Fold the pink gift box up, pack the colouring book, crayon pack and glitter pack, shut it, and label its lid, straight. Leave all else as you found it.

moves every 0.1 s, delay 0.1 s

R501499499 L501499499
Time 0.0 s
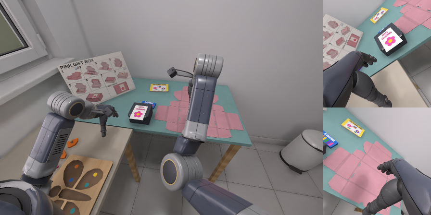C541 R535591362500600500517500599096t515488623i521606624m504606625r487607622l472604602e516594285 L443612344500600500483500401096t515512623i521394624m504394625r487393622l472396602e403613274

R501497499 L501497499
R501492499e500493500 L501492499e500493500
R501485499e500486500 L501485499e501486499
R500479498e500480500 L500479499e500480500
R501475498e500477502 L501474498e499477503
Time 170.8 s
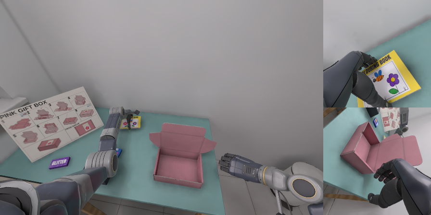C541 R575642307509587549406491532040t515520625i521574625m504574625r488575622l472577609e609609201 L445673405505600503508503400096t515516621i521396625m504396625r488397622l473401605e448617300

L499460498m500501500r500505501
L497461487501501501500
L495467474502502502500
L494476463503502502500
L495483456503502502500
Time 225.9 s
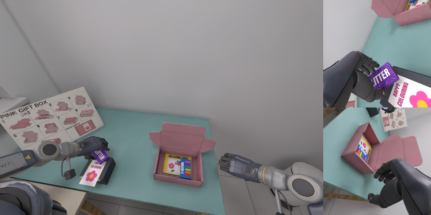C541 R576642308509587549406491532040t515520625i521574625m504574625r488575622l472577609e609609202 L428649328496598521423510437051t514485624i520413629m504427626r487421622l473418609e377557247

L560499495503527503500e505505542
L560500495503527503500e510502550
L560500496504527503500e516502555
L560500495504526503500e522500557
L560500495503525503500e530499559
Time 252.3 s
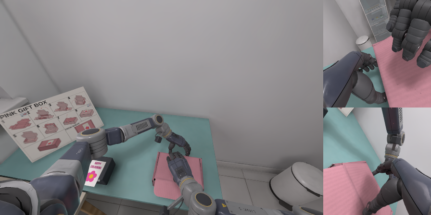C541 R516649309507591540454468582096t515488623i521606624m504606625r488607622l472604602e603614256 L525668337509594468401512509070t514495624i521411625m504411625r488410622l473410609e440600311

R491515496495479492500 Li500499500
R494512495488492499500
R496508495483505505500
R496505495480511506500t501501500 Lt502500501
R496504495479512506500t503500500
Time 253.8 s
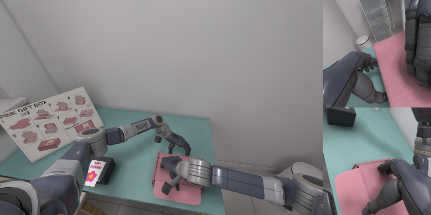C541 R510654304498600490445507583096t516488623i521606624m504607625r488607622l472604602e603602272 L525668337509594468401512510070t516496624i521411625m504411625r488410622l473410609e440600311

R503481492505505499500m499500500e502496502
R506483489509508499500 Lt500500499
R508487485513513498500 Lt500500499
R510490481516517498500 Lt499500500
R510491479517519499500 Lt500500501
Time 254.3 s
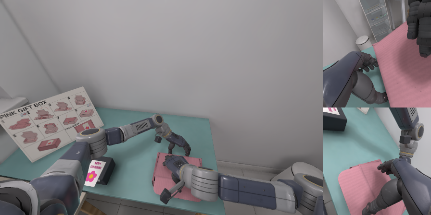C541 R513645300499600503457497590096t516488623i521606624m504606625r488607622l472604602e603604270 L525668337509594468401512509070t515496624i521411625m504411625r488410622l473410609e440600311

R510493478517519499500
R508500477516519500500
R506507478513518502500e477521497
R504514486508513502500e486513497
R503518495503507501500
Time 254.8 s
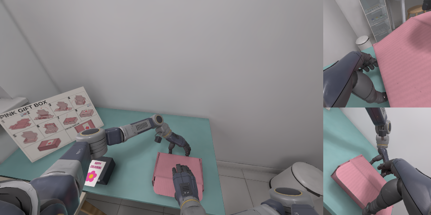C541 R518643290504595531490469595096t516488623i521606624m504606625r488607622l472604602e593616267 L525668337509594468401512509070t515496625i521411625m504411625r488410622l473410609e440600311

R501513498501503500500 Lt500500499
R500505499500501500500
R500500499
hold
R500500500498500500500 Lt500500501
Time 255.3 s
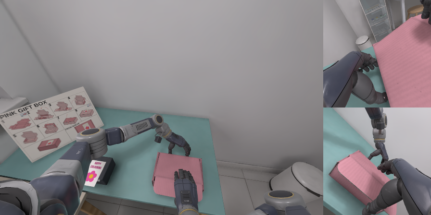C541 R519648289505594534497466594096t516488623i521606624m504606625r488607622l472604602e592617266 L525668337509594468401512509069t515495624i521411625m504411625r488410622l473410609e440600311

R501505509488500501500
R502509517480500503500 L500499500
R503505517486500503500
R503500514
R502498513501500500500 L499500499
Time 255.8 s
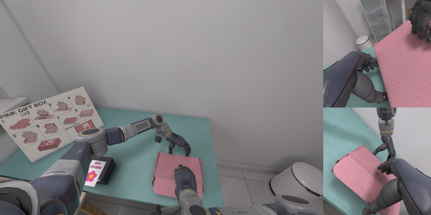C541 R520651294502599515498486599096t516488623i521606624m504606625r488607622l472604602e596617263 L525668337509594468401512509070t515495625i521411625m504411625r488410622l473410609e440600311

R501498514503499500500
R501497516506497499500t499503501 Li501500500
R501497518509495497500t499506502e506488510 Lt502501499i501500500
R498497518512490495500t498509503 Li502500500
R496496517513487494500t498512504 L500500496499501500500
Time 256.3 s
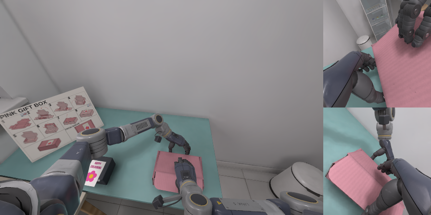C541 R520649302503598521493479598096t516479620i521606624m504606625r488607622l472604602e599613265 L525668338509595469401512509069t513495625i519410625m504411625r488410622l473410609e440600311

R498497511510491496500t497515505 L500499495t503502500
Rt497515505 Lt504502500i503501500
R500500501t498513504
Rt498511503
Rt499508502 Lt503500501
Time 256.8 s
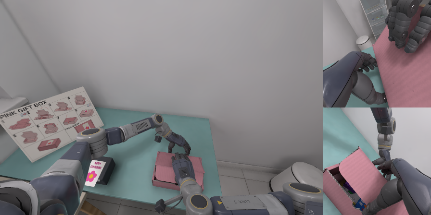C541 R519648307505594533480468593096t515489623i521606624m504606625r488607622l472604602e601609268 L525668337509594468401513509070t515496624i521411625m504411625r488410622l473410609e440600311

hold
Rt499505501 Li502499501
Rt499503501
hold
Rt499502501 Li500498500
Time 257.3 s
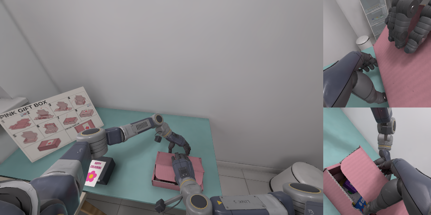C541 R519648307505594533480468593096t515491624i521606624m504606625r488607622l472604602e601609268 L525668337509594468401512509070t515496625i522411626m504411625r488410622l473410609e440600311

Rt499502501 L500500497t500495500i499502500m500502500
R500500500501499499500t499502501 Lt500488500i499505500m500503500
R496501503502491496500t499502500 Lt501483500i499508500m500504500
R491503506504481491500t499501500 Lt501489500i500506500m500502500
R490506506504476489500e508469520 Lt501499500i501502500m500499500
R489509505502474490500e507465521 Lt501506500i501499500
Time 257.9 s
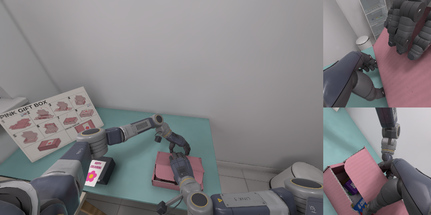C541 R517649309506593537466468588096t515487622i521606624m504606625r488607622l472604602e602604271 L525668337509594468401513509052t514482625i520416626m504414625r488410622l473410609e440600311

R489512502498474491500t499504502e505465519 Lt501507500i501498500m500498500
R490515498495476491500e501467519 Lt501507500i501497500
R493511496495484494500t497505501 Lt500505500i501498500m500501500r500504500l500501500
R497506497497493497500t495505501i503494503 Lt500507500i501494499m500498500r499500500l500499500
Rt494505501i504495502 Li501493499r500499500
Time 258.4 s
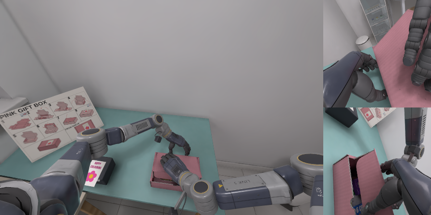C541 R512654310505593536429478567096t519487623i518609623m504606625r488607622l472604602e604589281 L525668337509594468401513509061t515490625i520415626m504413625r488411622l473411609e440600311

Rt493504501i504494503 Ll499496499
Ri505495502 Li501496500
R500500499500500500500t493505501i505495502
Rt493505501i505495502
Rt492505501i505495502
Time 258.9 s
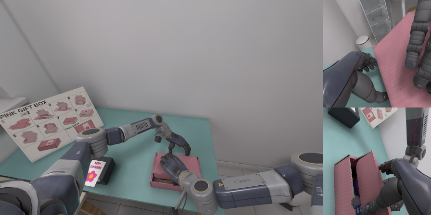C541 R512654310505593536429478567096t517488623i519607624m504606625r488607622l472604602e604589280 L525668337509594468401513509071t515495625i521409625m504411625r488410622l472408608e440600311

Ri505494502
R499500499t493504500 Li501500500
hold
Rt494503500
R499502499499497497500i504495502 Li501500500
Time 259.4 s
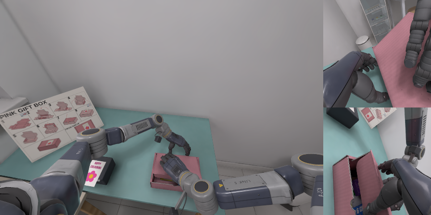C541 R512654310504593536430477567096t514489623i521606624m504606625r488607622l472604602e604589280 L525668337509594468401513509071t515496625i521409625m504411625r488410622l472408608e440600311

R499502499498496496500
R499502499 Li501500500
Rt495503501 Li501500500
Li501501500
hold
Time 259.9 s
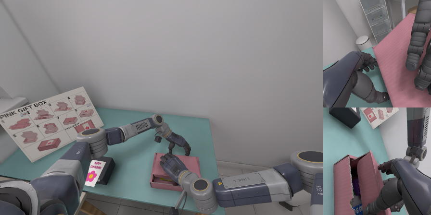C541 R512654310505593536428479566096t515488623i521605624m504606625r488607622l472604602e603588281 L525668337509594468401513509070t515496625i521410625m504411625r488410622l472408608e440600311

Rt495505501
R498503497497500499500
R495504493492501501500
R493505490486504503500t496505501
R493505491481507503500t496505501i503495501
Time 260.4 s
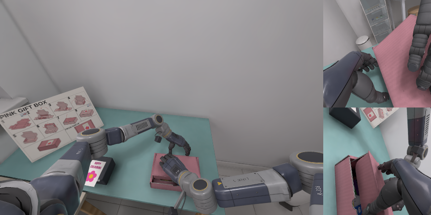C541 R511655309504595532430480568096t514487623i522606624m504606625r488607622l472604602e603588281 L525668337509594468401513509070t515496625i521411625m504411625r488410622l472408608e440600311

R495507494476508503500e491483514
R496508497473507502500t497505501
R497506499478505501500
R499503498488502501500t501501500i500502499 Li500499500
Rt503497500i498507498
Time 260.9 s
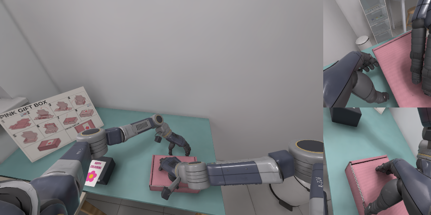C541 R509658305500600493440506580095t511492624i524598627m503607625r488607622l472604602e600581287 L525668337509594468401513509070t515496625i522411625m504411625r488410622l472408608e440600311

Rt503496499i497508497m502499500 Li499499500
R500503498499500499500m503498501
Rt501498500
R499502498
Rm502497501
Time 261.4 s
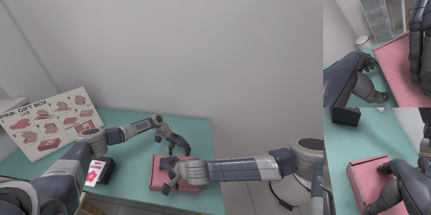C541 R509658305499600491441507580096t514488623i521601626m503608625r488607622l472604602e600581287 L525668337509594468401513509070t515496625i521410625m504411625r488410622l472408608e440600311

Rm502497501
hold
hold
hold
Rm502497502
hold
hold
Rm501497501
hold
hold
hold
hold
hold
hold
Rm501497500
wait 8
Rm501497502
hold
hold
Rm501496501
hold
hold
hold
hold
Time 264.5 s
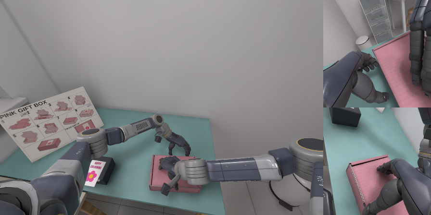C541 R508658305499600491441507580096t515488623i521601626m504606625r488607622l472604602e600581287 L525668337509594468401513509070t515496625i521410625m504411625r488410622l472408608e440600311

hold
Rm500497501
hold
hold
hold
hold
hold
Rm501497500
hold
hold
Rm501496501
hold
hold
hold
hold
hold
Rm502496502
hold
hold
hold
Rm501496501
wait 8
Le503510494
Rm500496501 Le504518490
Le506519489
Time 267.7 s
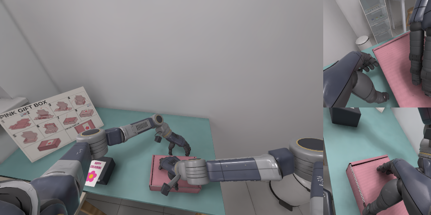C541 R508658305499600491441507580096t515488623i521601626m504606625r488607622l472604602e600581287 L525668337509594468401513509070t515496625i521410625m504411625r488410622l472408608e440602310

Le507517489
Le508516489
Le509515489
Le510514490
Le511513490
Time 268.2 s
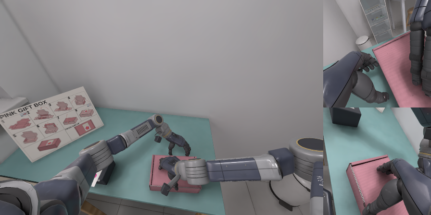C541 R508657305499600491441507580096t515488623i521601626m504606625r488607622l472604602e600581287 L525668337509594468401513509070t515496625i521410625m504411625r488410622l472408608e443611304

Le512512490
Le513511490
Rm501496500 Le514510490
Le514509491
Le515508491
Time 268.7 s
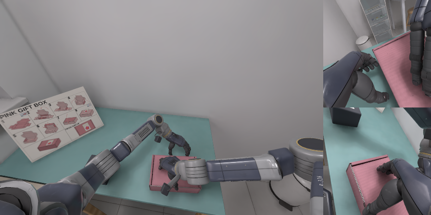C541 R508658305499600491440507580096t515488623i521601626m504606625r488607622l472604602e600581287 L525668337509594468401513509070t515496625i521410625m504411625r488410622l472408608e449618298

L499500499e514507492
Re503514493 Le509503496
Rm501497502e507531483
Re506539477
Re503539476
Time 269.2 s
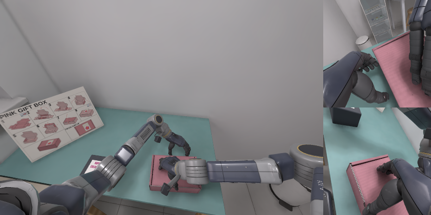C541 R508658305499600490441507580096t515488623i521601626m504606625r488607622l472604602e602587283 L525668337509594468401513510070t515496625i521410625m504411625r488410622l472408608e454622294

Re499538475
Re496538473
Re492538472
Re489537471
Re485536471
